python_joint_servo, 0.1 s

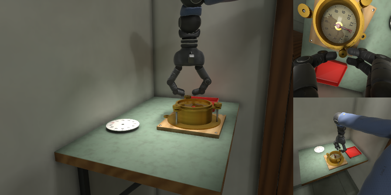R joints 119 22 -108 100 -79 24 103, 759 -37 88, 1 0 -100, 45 89 0, 26, tips 0 -25 159, 15 23 160, -15 23 160. Torso joints 449. Base. Camera 41 374 279, 92 -31 -23, -33 -94 -3
arm.servo_j([2.071, 0.385, -1.889, 1.737, -1.373, 0.425, 1.792])
arm.gripper.move(0.026)
arm.move_thumb(0.000, -0.025, 0.159)
arm.move_index(0.015, 0.023, 0.160)
arm.move_middle(-0.015, 0.023, 0.160)
torso.move(0.449)
base.move(0.000, 0.000, 0.000)

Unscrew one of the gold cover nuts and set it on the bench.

arm.servo_j([2.063, 0.385, -1.879, 1.738, -1.382, 0.418, 2.221])
arm.move_thumb(0.000, -0.025, 0.158)
